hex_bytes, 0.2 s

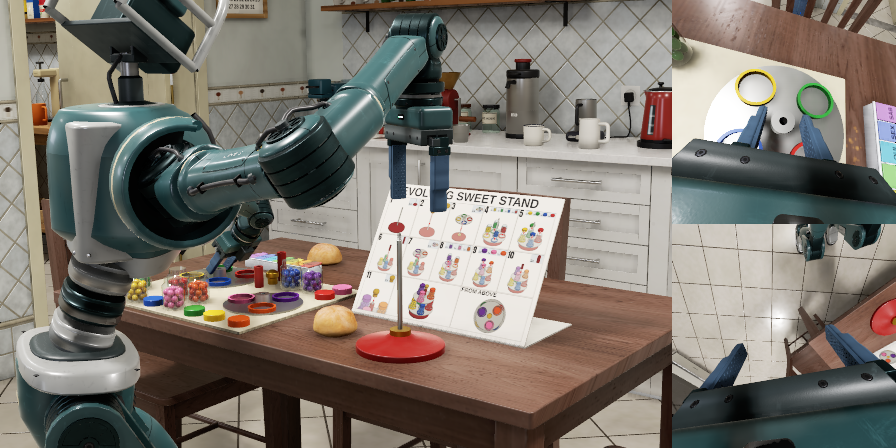R 104 204 1289, -1 100 0, -37 0 93, 110. L -298 536 2343, -53 72 46, 65 -1 76, 46. Base. Camera 575, 0 18 98, 100 2 0

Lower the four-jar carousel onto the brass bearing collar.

8008008008008008000007BE7FD84A800800800944800800800
